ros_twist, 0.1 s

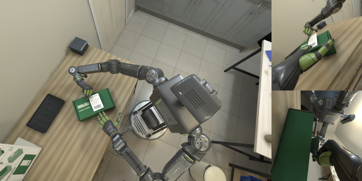R 479 -365 969, 48 78 -41, -72 62 32, 0, tips 32 58 114, 19 38 119, 6 46 62, -10 43 56, -22 42 50. L 412 -131 931, -6 -23 -97, -23 95 -21, 74, tips 110 -59 59, 27 -144 96, 4 -153 102, -18 -145 97, -40 -123 85. Base. Camera 362 -26 1885, -23 -23 -94, -86 51 9

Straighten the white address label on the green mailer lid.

right_twist: {linear: {x: 0.000, y: 0.000, z: 0.000}, angular: {x: 0.00, y: 0.00, z: 0.00}}
right_gripper: {position: 0.001}
right_thumb: {thumb_x: 0.000, thumb_y: 0.000, thumb_z: 0.000}
right_index: {index_x: 0.000, index_y: 0.000, index_z: 0.000}
right_middle: {middle_x: 0.000, middle_y: 0.000, middle_z: 0.000}
right_ring: {ring_x: 0.000, ring_y: 0.000, ring_z: 0.000}
right_little: {little_x: 0.000, little_y: 0.000, little_z: 0.000}
left_twist: {linear: {x: 0.000, y: 0.000, z: 0.000}, angular: {x: 0.00, y: 0.00, z: 0.00}}
left_gripper: {position: 0.075}
left_thumb: {thumb_x: 0.000, thumb_y: 0.000, thumb_z: 0.000}
left_index: {index_x: 0.000, index_y: 0.000, index_z: 0.000}
left_middle: {middle_x: 0.000, middle_y: 0.000, middle_z: 0.000}
left_ring: {ring_x: 0.000, ring_y: 0.000, ring_z: 0.000}
left_little: {little_x: 0.000, little_y: 0.000, little_z: 0.000}
cmd_vel: {linear: {x: 0.000, y: 0.000}, angular: {z: 0.00}}
